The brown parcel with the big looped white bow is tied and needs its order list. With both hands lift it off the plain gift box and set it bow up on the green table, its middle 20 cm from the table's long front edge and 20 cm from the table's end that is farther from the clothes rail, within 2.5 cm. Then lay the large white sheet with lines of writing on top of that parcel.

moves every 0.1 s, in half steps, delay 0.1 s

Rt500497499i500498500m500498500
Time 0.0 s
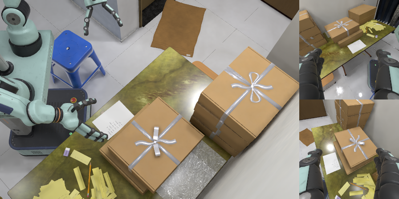C564 R450801373571567518531494405152t500408677i515590678m485590678e328706377 L446812504527558423404508472153t500592677i515409678m485409678e361712554

Rt500484492
Rt500480488i500482506m500482506
Rt500482488i500482505m500482505
Rt500487490i500482505m500482505
Rt500493494i500481503m500481503
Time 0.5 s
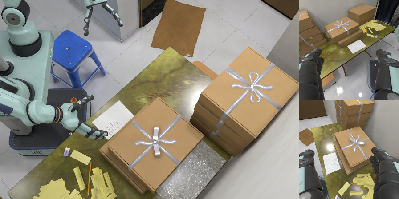C564 R450801373571567518531494405152t500388665i515574683m485574683e328706377 L446812504527558423404508472153t500592677i515409678m485409678e361712554

Rt500498498i500481503m500481503
Ri500481502m500481502
Ri500481501m500481501
Ri500481500m500481500
Ri500481499m500483499
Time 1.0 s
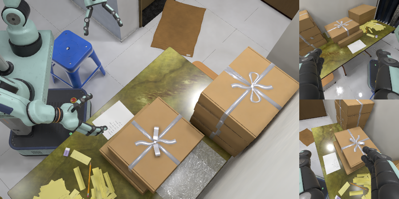C564 R450801373571567518530494405140t500385662i515548686m485548686e328706377 L446812504527558423404508472153t500592677i515409678m485409678e361712554

Ri500482498m500487498
Rt500501501i500482497m500491498
Ri500482496m500494498
R507502498i500484496m500494498 L502502494500498500500t500498500i500502500m500502500
R533506490503500500500t500499500i500488496m500495497 L507510468500492503500t500494500i500506500m500506500
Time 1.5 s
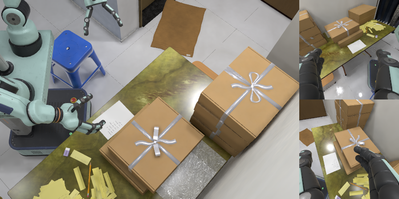C564 R450801373571567518530494405118t500385663i515520683m485530684e328706377 L446812504527558423404508472153t500592677i515409678m485409678e361712554

R564512479507498501500i500492496m500495497 L516520437499486504500t500491500i500509500m500509500
R593518471509498502500t500497498i500495496m500495497 L525528410499482507500t500490500i500510500m500510500
R607520467509498502500t500495496i500496497m500495497 L529532398498478509500t500490500i500510500m500510500
R599516471507498501500t500494496 L524530402497478508500t500491500i500510500m500510500
R587514474506500499500 L519526414498480506500t500493500i500511500m500511500
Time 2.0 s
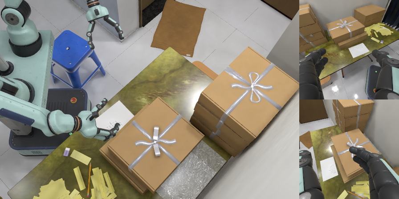C564 R470805367570567524532500405112t500381660i515509677m485522679e347708368 L451819485534559427409502459133t500578677i515423678m485423678e367712550

R580512476507500498500t500498499 L518522422499480504500t500494500i500511500m500511500
R577512476507500498500t500501501 L517522427499482504500t500494500i500511500m500511500
R574512477506500499500t500501501 L518522428499484504500t500494500i500511500m500511500
R573510478506500499500 L519522431499484504500t500493500i500511500m500511500e538502446
R570510479506498499500 L517520432499484504500t500492500i500511500m500511500e533500432
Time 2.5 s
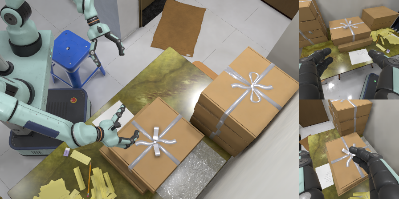C564 R491809361569566528533506406113t500380659i515508677m485521678e367715360 L456825465542560432416497446106t500568677i515440678m485440678e378714543

R571512477506498499500 L519520431501484506500t500491500i500511500m500511500e531500425
R575514475506500499500 L519522426501482506500t500491500i500512500m500512500e530504419
R578514478506500499500 L521522425499482504500t500491500i500512500m500512500
R581514477507500501500 L522524420499482504500t500491500i500512500m500512500
R588514472507500501500 L522524413498480506500t500491500i500512500m500512500
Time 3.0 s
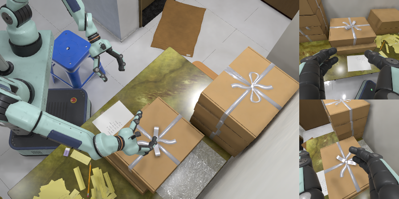C564 R510812355568565533534511407113t500379659i515508677m485521678e385726355 L461831446548562438425492434077t500556677i515456678m485457678e386715523

R593516471508500499500 L524528407498478506500t500491500i500512500m500512500
R591516472507498498500 L525526410499478504500t500490500i500506500m500506500
R582516473507500498500 L521524418499482504500t500489500i500505500m500505500
R576512478506500499500 L519520426499482504500t500489500
R570510481506500499500 L519520434499484504500t500488500
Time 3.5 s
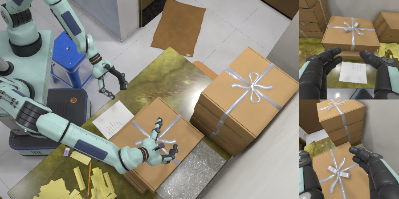C564 R533817348567563539535518408113t500379659i515508677m485521678e405744353 L467838424554564446438487423050t500541677i515469678m485469678e389719494

R563510481504500498500 L515516438499486504500t500494499i500506499m500506499e482524412
R546510483 L513512454500488503500t500498500i500501500m500501500e480520428
R523502493501500498500 L506504477500494500500t500498500e485510458
Lt500498500
hold
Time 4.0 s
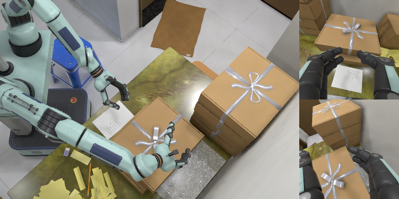C564 R544818345567562541536521409113t500379659i515508677m485521678e418762354 L471841413557566451446485417039t500533677i515472678m485472678e386724476

hold
R500502500 L498502499
R500506500e497504498 L498506499e500506500
R499516502e497516498 L500516500e500518500
R500530500e498530499 L500530500e499532502
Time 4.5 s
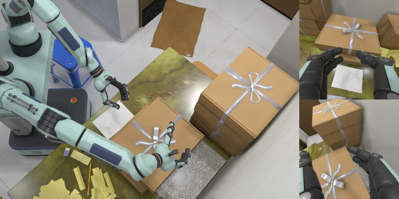C564 R544819345567562541536521409113t500379659i515508677m485521678e418762354 L470842413557566451446485417038t500531677i515471678m485471678e386725476

R502542501e500540500 L500544500e500542500
R502552501e500546500 L500552500e502548494
R500552500e501544498 L500552500e502548494
R500546500e498542499 L500546500e501544498
R500542500e498540499 L500540500e500542500
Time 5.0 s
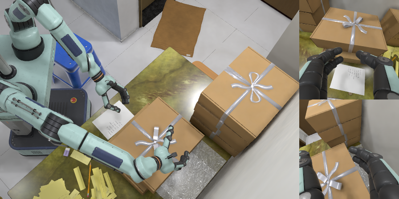C564 R544831345567562541536521409113t500379659i515508677m485521678e418772353 L470854413557566451446485417038t500531677i515471678m485471678e386735475

R499538502e500540500 L499538502e499540502
R500540500e500540500 L500538500e499540502
R500540500e500540500 L500540500e500542500
R500540500e500540500 L500538500e499540502
R500538500e499540502 L500538500e499540502
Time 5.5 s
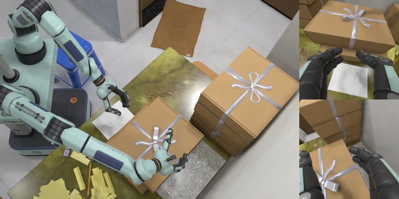C564 R544842345567562541536521409113t500379659i515508677m485521678e418783353 L470865413557566451446485417038t500531677i515471678m485471678e386746475

R500540500e500540500 L500540500e499542502
R499540502e500540500 L500542500e500542500
R500542500e500540500 L499542502e500542500
R500538500e500540500 L499540502e499540502
R500534500e499538502 L500532500e496538505
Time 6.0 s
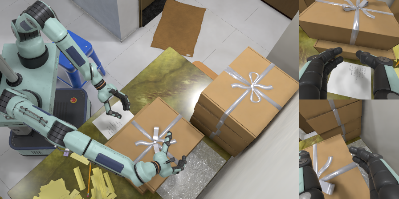C564 R544853345567562541536521409113t500379659i515508677m485521678e418794353 L470875413557566451446485417038t500531677i515471678m485471678e386757475

R500522500e499530502 L500522500e494528508
Re499514502 Le496514505
hold
hold
hold
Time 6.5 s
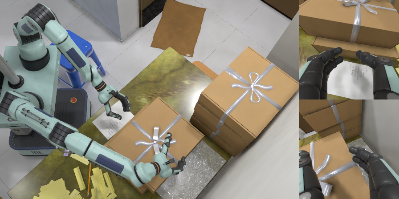C564 R544856345567562541536521409113t500379659i515508677m485521678e418800354 L470879413557565451446485417038t500531677i515471678m485471678e385762476

hold
R503504500
R513516490
R523532480 L505500497e496504492
R523546480501502498500 L523502480e502514478
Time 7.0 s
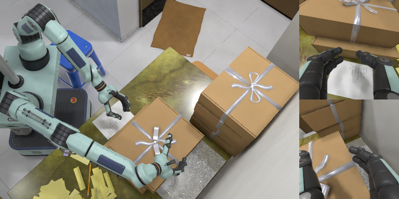C564 R546858344567562541536521409113t500379659i515508677m485521678e419802354 L470879413557566451446485417038t500531677i515471678m485471678e386762476

R520552485501502498500 L541502461e509526469
R509554492 L551500454e516532467
R501556498500498500500 L550500455e518532471
R490540510503492500500 L536498470e514522478
R479524517503488500500 L519498482e505512487
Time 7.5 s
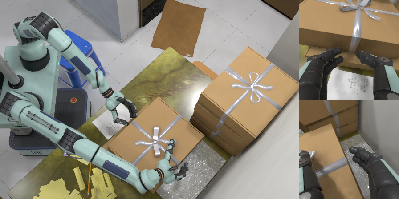C564 R549872341567561542537521409113t500379659i515508677m485521678e423816352 L481879403557566451446485417038t500531677i515471678m485471678e388768469

R473510522503490500500 L510500490
R473502525 L510500490
R482502519m500496499 L511500493
R489504514i500490496m500488496
Ri500484493m500483495
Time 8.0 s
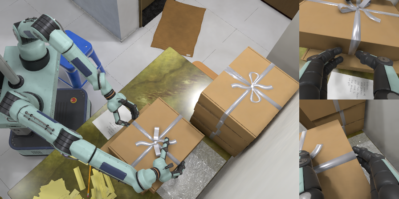C564 R544873345566560546542521412121t500379659i515517680m485530680e420811350 L483880402556566451445485418037t500530676i515471678m485471678e390770468

Lt500502501i500499500
hold
R491496511i500484494 L507488495
R490476513 L505468497
R482462524 L497454508t500503501e479476514
R467458543502498501500 L482452524t500504502
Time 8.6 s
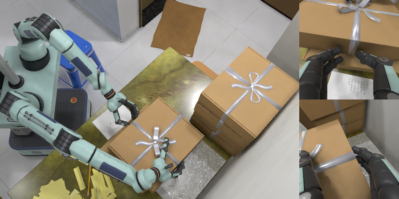C564 R544872345565561546542522412119t500379659i515515679m485528680e420809350 L482878402556567451445486418036t500529676i515470678m485471678e390769470

R454468558 L468464538t500505502
R445480567 L459476546t500506502
R440490570 L457486552
R432494577 L449490559t500506502
R426494585 L443490567t500506502
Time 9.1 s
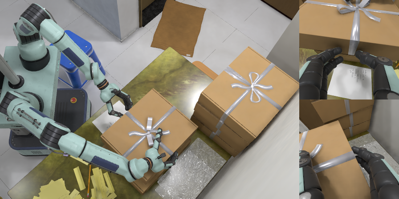C564 R534866356565561545542521412119t500379659i515514679m485527680e410790351 L472872413556567451445486418036t500529676i515470678m485471678e380760475

R423494592 L438488573t500506502
R422494594 L439488574e459466534
R442496600 L458492579
R471496609 L488492590t500505501
R501498615 L519494596
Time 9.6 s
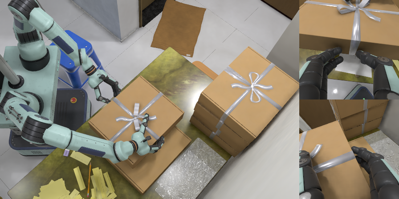C564 R517864376566561545542521412118t500379659i515514679m485527680e397775353 L456871434556566450444486418039t500531677i515470678m485471678e369751483

R521500616 L539494596
R538500611 L555496589
R551500603 L567498583t500503501
R559502600 L576498578e551514565
R563502595 L582498574
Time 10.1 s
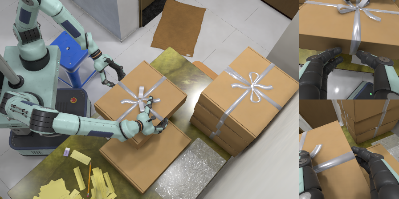C564 R525865401565561546542521412118t500379659i515514679m485526680e405775362 L463871459556567450444486418039t500532677i515470678m485471678e378750502

R566502595 L585498574t500502501i500501501
R566502595 L583498572
R566502595 L583498572t500502500i500501500
R566500595 L581496571
R566502595 L581496571
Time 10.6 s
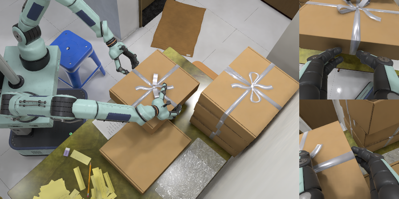C564 R544866422564561546542522412118t500379659i515514679m485526680e420783380 L482873479556567451444486418039t500532677i515470679m485471678e390755516

R566502595 L581498571t500502501
R564502591 L578498566
R559500584 L571498558
R551504578 L565500553
R543522572 L560518547
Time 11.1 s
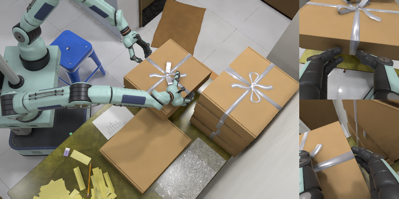C564 R562868441564561546542522412118t500379659i515513679m485526679e432799402 L500874499556567451445485418037t500530676i515470678m485471678e401763523

R536546564 L553540539
R523572546 L536568518
R505590526 L518584499t500504502
R496588515 L509584489
R495580513 L508572486
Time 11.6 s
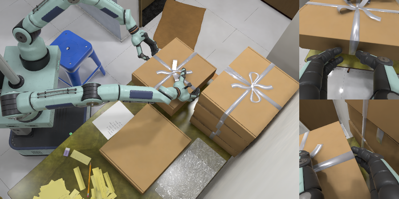C564 R571882451565561546542521412118t500379659i515513679m485526679e439821411 L509888509555567450445485418037t500530676i515471678m485471678e413776528

R495560513 L510556487t500505502
R493546512 L510538487
R495522513 L509518489
R492508514 Lt500504501
hold
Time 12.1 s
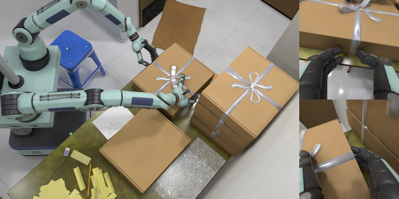C564 R571896451565560546542521412117t500379659i515513678m485525680e440831410 L509902509556566450445485418038t500531677i515471678m485471678e419785529

hold
R502500507499512504500 L506500489
R513494500496524505500 L503500492
R513482500493530502500m500488496 L502500494t500504501
R510466500493532499500i499491496m499489496 L497500498
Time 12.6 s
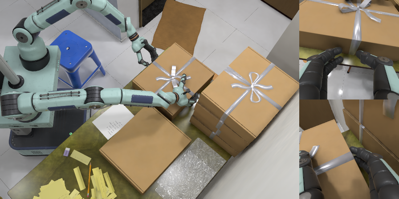C564 R572896450568562540535521409113t500379658i515508677m485522679e440830413 L510902509556566450445485418038t500532677i515471678m485471678e419785529

R505440504493532499500i499494498m499491497 L485496509
R502418507492532501500i499497499m499493498 L473492522t500502500
R488408519494524501500t500499500i500497499m500494498 L453490534t500498500
R471414533496514499500 L435490538t500497499
R473444525497508500500i500498499 L448492528t500497499
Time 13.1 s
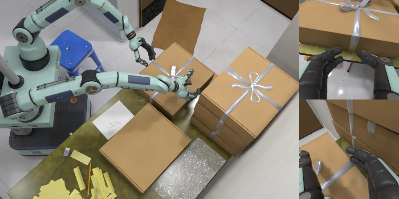C564 R573881451575564519511516402104t500379659i515499673m485512676e435817429 L504901513557566450446485417041t500534677i515471678m485471678e417782532

R486476512t500501501i500499499
L497502500
R501502498 L501502498
hold
hold
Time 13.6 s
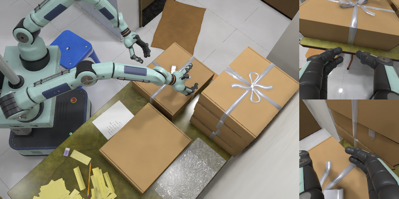C564 R570875454575564515507515401101t500380659i515497672m485510675e432810434 L497900516557566450446485417038t500531677i515471678m485471678e414779536

R500500500
L500500500e498500509
Le492500527
Rt500501500 Le488500541
Le486502547
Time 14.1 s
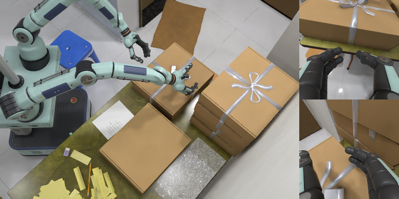C564 R570874454575564515508515401101t500380659i515497672m485510675e431810434 L498900516557566451446485417038t500531676i515471678m485471678e413779538

Le486502547
Rt500501501 Le487504546
Le488506544
Le485508545
Rt500499500 Le485510545
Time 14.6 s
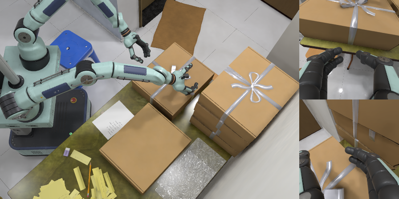C564 R570874454575564515508515401099t500382660i515497672m485510675e431809434 L498900516557566451446485417038t500531676i515471678m485471678e410780550

Le487512543
Le488512541
Le486514540
Le486516540
Le486516540
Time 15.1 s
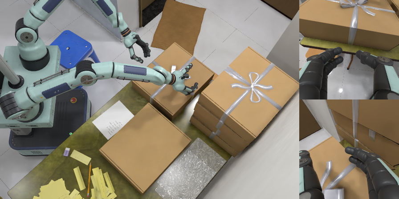C564 R570874454575564515508515401100t500381660i515497672m485510675e431809434 L498900516557566451446485417038t500531676i515471678m485471678e406783561

Le488518539
Le488520539
Le489522537
Le487520536
Le489522534
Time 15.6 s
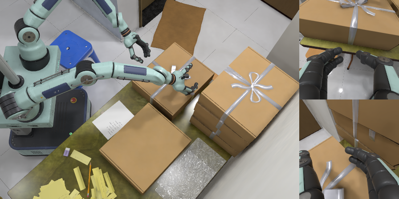C564 R570874454575564515508515401100t500381660i515497672m485510675e431809434 L498900516557566451446485417038t500531676i515471678m485471678e403788571

Le488522531
Le491520528
Le492518524
Le491516521
Le492516519
